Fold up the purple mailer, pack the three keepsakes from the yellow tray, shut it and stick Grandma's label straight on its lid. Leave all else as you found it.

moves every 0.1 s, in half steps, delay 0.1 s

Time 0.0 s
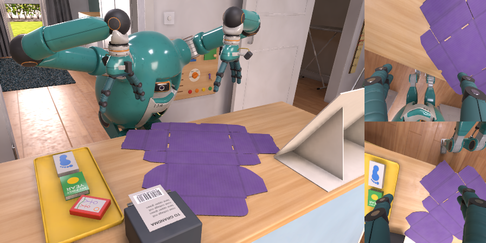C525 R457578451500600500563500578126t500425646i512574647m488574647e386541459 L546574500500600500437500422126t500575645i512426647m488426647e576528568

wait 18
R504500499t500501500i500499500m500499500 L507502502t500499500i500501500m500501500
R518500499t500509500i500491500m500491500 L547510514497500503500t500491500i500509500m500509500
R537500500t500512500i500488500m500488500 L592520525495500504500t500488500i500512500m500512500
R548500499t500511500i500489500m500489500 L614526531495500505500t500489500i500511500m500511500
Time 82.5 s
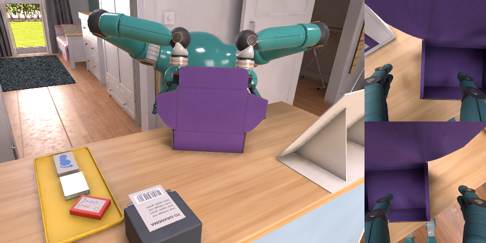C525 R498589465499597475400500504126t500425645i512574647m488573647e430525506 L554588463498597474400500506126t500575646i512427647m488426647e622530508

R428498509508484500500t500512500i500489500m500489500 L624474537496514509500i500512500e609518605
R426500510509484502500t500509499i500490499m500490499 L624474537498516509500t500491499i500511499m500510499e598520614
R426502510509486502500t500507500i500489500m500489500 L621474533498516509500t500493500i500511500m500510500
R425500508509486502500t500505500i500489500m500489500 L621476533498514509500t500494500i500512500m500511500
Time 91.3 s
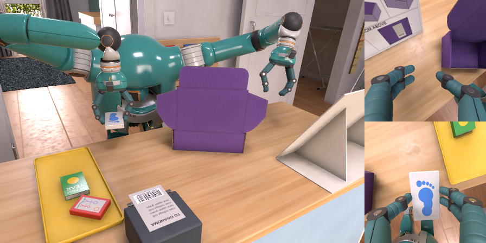C525 R452589449501600493402500480051t500467645i512534647m488534646e378523447 L585573481482593467402482506042t500530646i512471646m488471646e589545570

R588490586499524498500e612482494
R593490576501522498500e616488501
R601492566502520499500e621498504
R609496536502514499500e619510509
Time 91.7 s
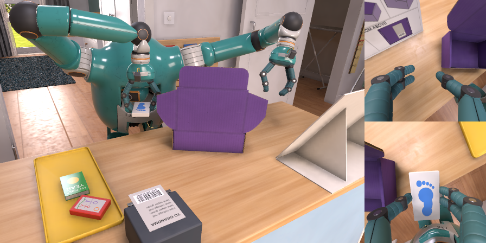C525 R472586466500600492400500498051t500467645i512534647m488534646e403518446 L585573481482593467402482506042t500530646i512471646m488471646e589545570

R618502507e610514516
R622506490e603518522
R619508482
R618514478499500498500
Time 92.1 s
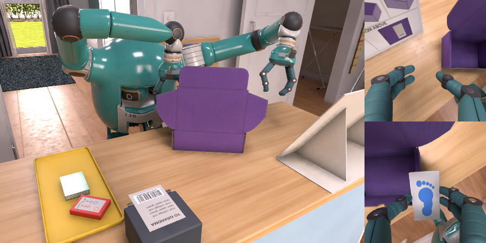C525 R497586470499600493400499504051t500467645i512534647m488534646e428521449 L585573481482593467402483506042t500530646i512471646m488471646e589545570

R614520477
R594532479
R569538479
R535526484
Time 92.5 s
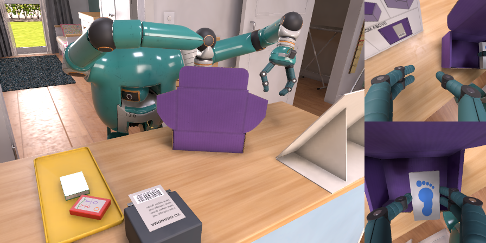C525 R521590466499600494400499505051t500467645i512534647m488534646e448529456 L586573481482593467402482506042t500530646i512471646m488471646e589545570

R510510491
hold
hold
R501524498
